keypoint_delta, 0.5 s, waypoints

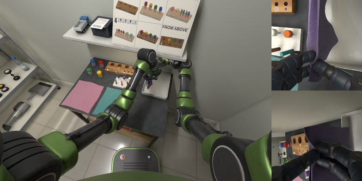R 140 624 656, -60 62 51, 63 75 -18, 0, tips 0 -5 141, 12 6 144, -12 6 144. L 92 622 498, -13 96 25, 94 20 -27, 0, tips 0 3 140, 12 -9 145, -12 -8 144. Base. Head 0 57. Camera 787, 0 84 54, 100 0 0

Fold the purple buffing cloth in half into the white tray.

R502501511501499501501499500t500516491i500485493m500485493 L503501507500498505500498505t500488494i500515493m500513494 B500500500
